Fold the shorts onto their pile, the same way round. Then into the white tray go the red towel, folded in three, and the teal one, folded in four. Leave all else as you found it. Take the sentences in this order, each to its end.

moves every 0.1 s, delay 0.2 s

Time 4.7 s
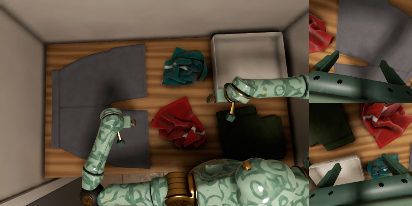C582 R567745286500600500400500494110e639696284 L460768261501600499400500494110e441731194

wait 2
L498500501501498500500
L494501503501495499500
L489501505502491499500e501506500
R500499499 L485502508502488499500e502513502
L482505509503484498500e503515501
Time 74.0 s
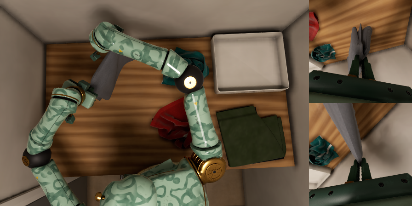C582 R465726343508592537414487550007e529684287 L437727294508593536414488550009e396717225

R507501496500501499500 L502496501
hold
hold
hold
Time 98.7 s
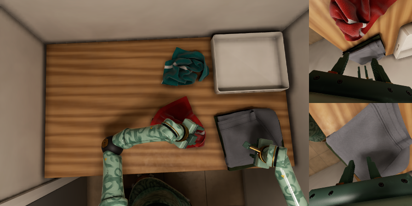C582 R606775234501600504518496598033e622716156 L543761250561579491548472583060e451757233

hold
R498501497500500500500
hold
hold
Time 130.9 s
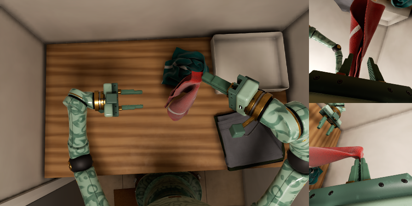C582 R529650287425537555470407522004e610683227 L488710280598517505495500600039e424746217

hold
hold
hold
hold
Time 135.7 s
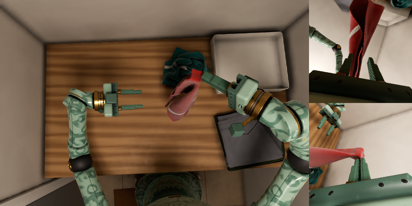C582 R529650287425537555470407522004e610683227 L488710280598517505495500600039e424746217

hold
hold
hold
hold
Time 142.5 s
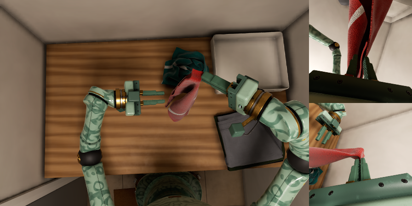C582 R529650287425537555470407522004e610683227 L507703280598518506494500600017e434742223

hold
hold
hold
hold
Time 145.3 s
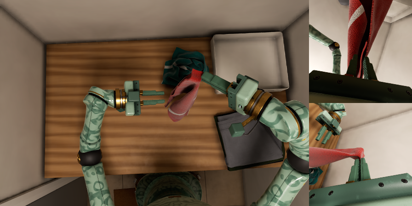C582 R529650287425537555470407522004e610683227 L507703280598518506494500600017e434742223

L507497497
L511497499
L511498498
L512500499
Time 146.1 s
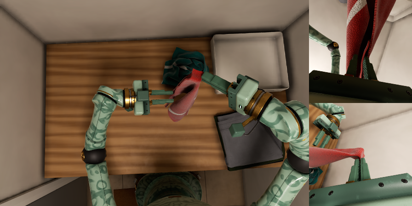C582 R529650287425537555470407522004e610683227 L515702281598518505494500600017e438741225

L502499498
hold
hold
hold
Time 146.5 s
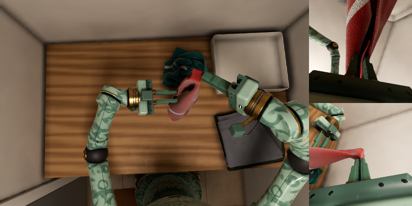C582 R529650287425537555470407522004e610683227 L517702281598518506494500600017e440741226

hold
hold
hold
hold
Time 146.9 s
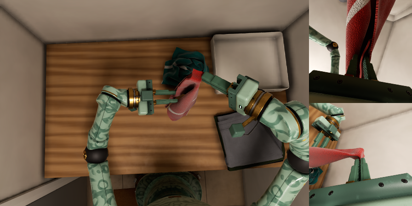C582 R529650287425537555470407522004e610683227 L517702281598518506494500600017e440741225

hold
hold
hold
hold
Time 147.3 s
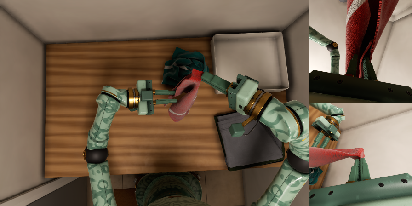C582 R529650287425537555470407522004e610683227 L517702281598518505495500600017e440741225

hold
hold
hold
hold
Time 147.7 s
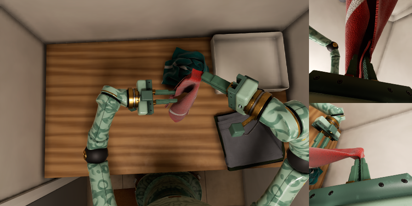C582 R529650287425537555470407522004e610683227 L517702281598518506494500600017e440741225

hold
hold
hold
hold
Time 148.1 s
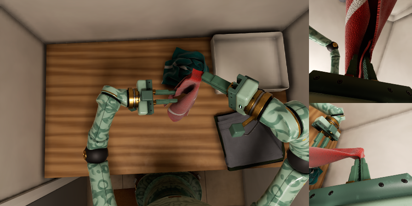C582 R529650287425537555470407522004e610683227 L517702281598518506494500600017e440741226

hold
hold
hold
hold
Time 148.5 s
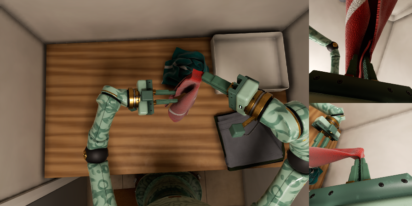C582 R529650287425537555470407522004e610683227 L517702281598518506494500600017e440741226

hold
hold
hold
hold
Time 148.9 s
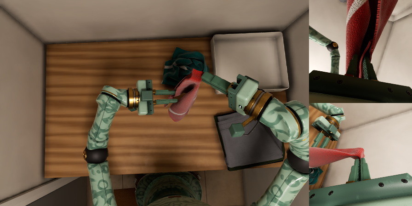C582 R529650287425537555470407522004e610683227 L517702281598518506494500600017e440741226

hold
hold
hold
hold
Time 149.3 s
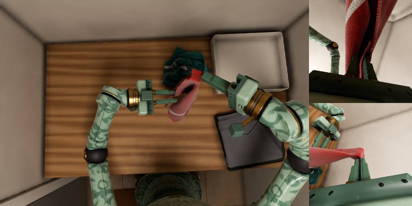C582 R529650287425537555470407522004e610683227 L517702281598518505494500600017e440741225

hold
hold
hold
L499502499
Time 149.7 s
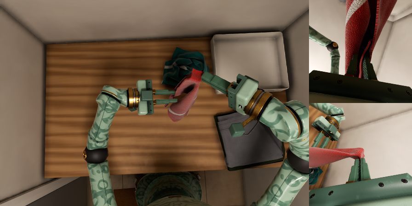C582 R529650287425537555470407522004e610683227 L517702281598518506494500600017e440741226

L499505500
L500510500
L501513501
L501514500
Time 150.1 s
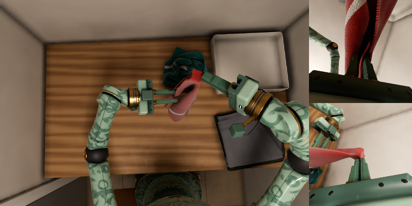C582 R529650287425537555470407522004e610683227 L517703281598518506494500600017e440742226

L501514501
L500510499
L500507499
L499503498
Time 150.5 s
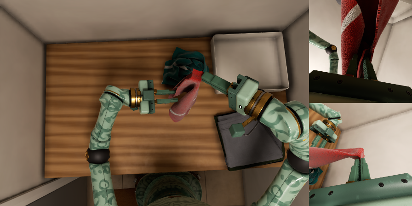C582 R529650287425537555470407522004e610683227 L518709282598517505495500600017e441745225

hold
hold
hold
hold
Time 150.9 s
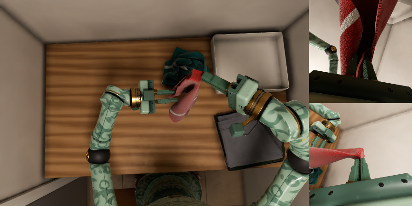C582 R529650287425537555470407522004e610683227 L519710282598517505495500600017e441746224

hold
hold
hold
L499500498
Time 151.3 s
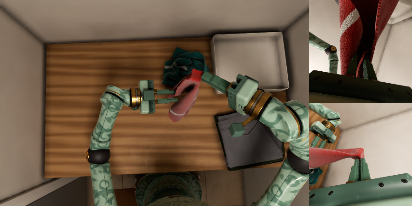C582 R529650287425537555470407522004e610683227 L519710283598517506494500600017e441746224

hold
hold
hold
hold
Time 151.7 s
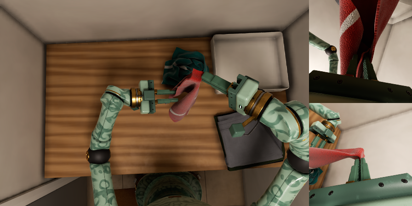C582 R529650287425537555470407522004e610683227 L519710283598517506494500600017e441746224

hold
hold
hold
hold
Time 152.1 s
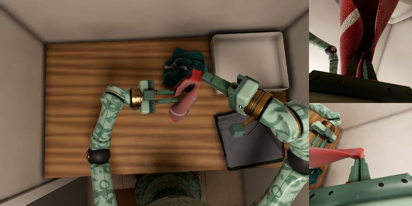C582 R529650287425537555470407522004e610683227 L519710282598517505494500600017e441746224

hold
hold
hold
hold
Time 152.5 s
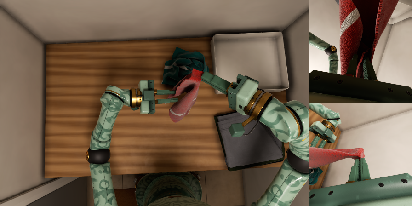C582 R529650287425537555470407522004e610683227 L519710282598517505495500600017e441746224

hold
hold
hold
hold
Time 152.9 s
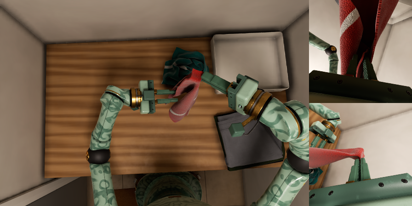C582 R529650287425537555470407522004e610683227 L519710282598517506494500600017e441746224

hold
hold
hold
hold
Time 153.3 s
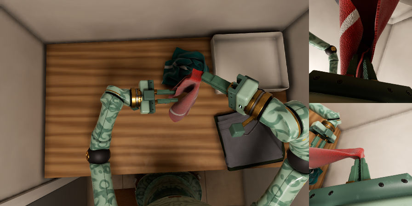C582 R529650287425537555470407522004e610683227 L519710283598517506494500600017e441746224

hold
hold
hold
hold
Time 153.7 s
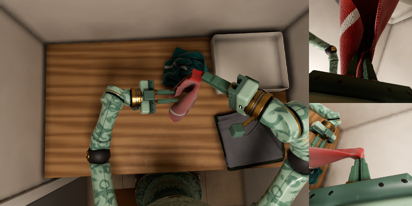C582 R529650287425537555470407522004e610683227 L519710283598517506494500600017e441746224

hold
hold
L501500500500500500508
L502500502500500500509
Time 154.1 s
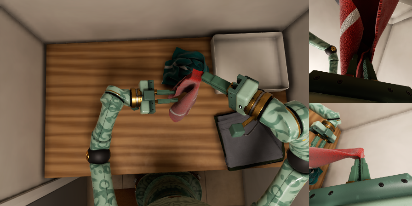C582 R529650287425537555470407522004e610683227 L519710283598517506494500600017e441746224

L504500502
L505500500
hold
hold
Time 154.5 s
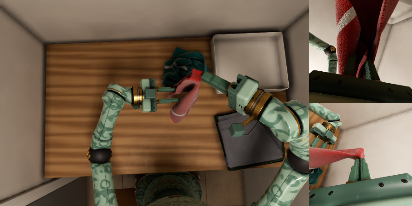C582 R529650287425537555470407522004e610683227 L520710284598518505495500600026e442746225

hold
hold
hold
hold
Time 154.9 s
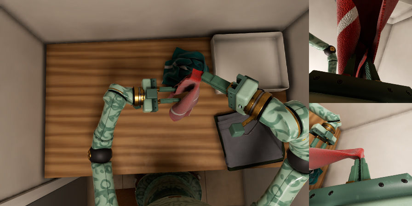C582 R529650287425537555470407522004e610683227 L521710284598518505495500600026e443746225

hold
hold
hold
hold
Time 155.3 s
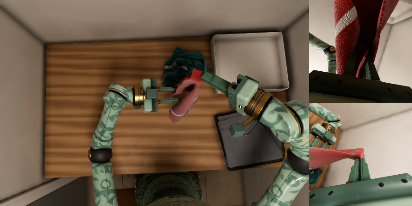C582 R529650287425537555470407522004e610683227 L521710284598518505495500600026e443746225

hold
hold
hold
hold
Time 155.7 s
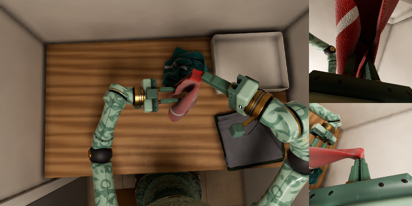C582 R529650287425537555470407522004e610683227 L521710284598518505495500600026e443746225

hold
hold
hold
hold
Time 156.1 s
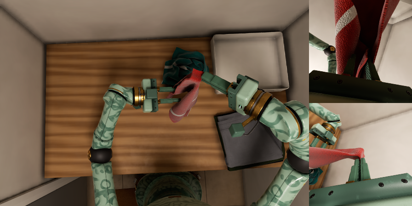C582 R529650287425537555470407522004e610683227 L521710284598518505495500600026e443746225

hold
hold
hold
hold
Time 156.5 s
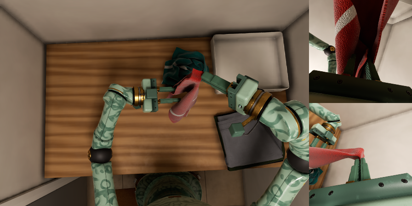C582 R529650287425537555470407522004e610683227 L521710284598518505495500600026e443746225

hold
hold
hold
hold
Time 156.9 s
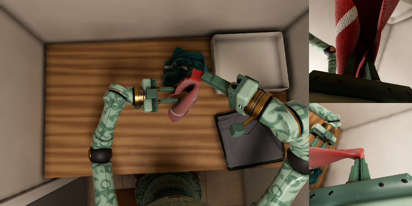C582 R529650287425537555470407522004e610683227 L521710284598518505495500600026e443746225

hold
hold
hold
hold
